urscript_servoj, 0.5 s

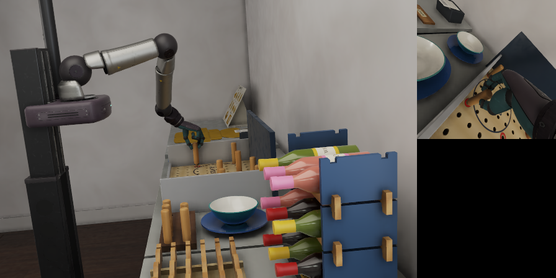R joints -16 79 41 96 43 -54 -53, 471 368 132, 10 3 -99, 96 27 10, 18, tips 15 30 124, 24 63 125, 6 63 126, -10 43 56, -22 42 51. Torso joints 872. Base. Camera 497 -1664 556, 2 98 -19, 100 -4 -8
servoj([-0.2757, 1.3815, 0.7070, 1.6703, 0.7477, -0.9436, -0.9273])
rq_move(207)
set_thumb([0.015, 0.030, 0.124])
set_index([0.024, 0.063, 0.125])
set_middle([0.006, 0.063, 0.126])
set_ring([-0.010, 0.043, 0.056])
set_little([-0.022, 0.042, 0.051])
set_torso([0.872])
set_base([0.000, 0.000, 0.0000])

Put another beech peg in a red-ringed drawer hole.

servoj([-0.2797, 1.4017, 0.6971, 1.6535, 0.7317, -0.9387, -0.9186])
rq_move(247)
set_thumb([0.015, 0.039, 0.122])
set_index([0.023, 0.059, 0.124])
set_middle([0.006, 0.057, 0.124])
set_ring([-0.010, 0.042, 0.056])
set_little([-0.021, 0.041, 0.051])
set_base([0.000, 0.000, -0.0001])
